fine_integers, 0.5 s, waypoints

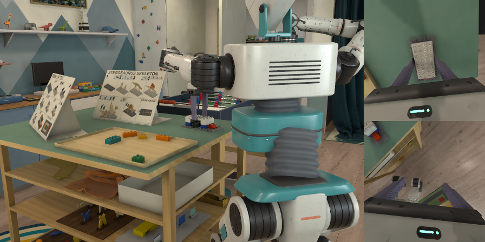R 369 -218 233, 0 0 -100, -2 -100 0, 128. L 595 116 58, 0 0 -100, 61 -79 0, 74. Base. Camera -982 537 394, 96 -20 -22, -21 -98 -2
36930,-21824,23270,-31393,344,-54,12800,59482,11630,5811,29742,10107,-6,7355,0,0,0

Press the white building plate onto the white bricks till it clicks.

36926,-21832,23222,-31393,347,-49,12800,58571,10908,7765,29756,10121,14,7354,12,0,1
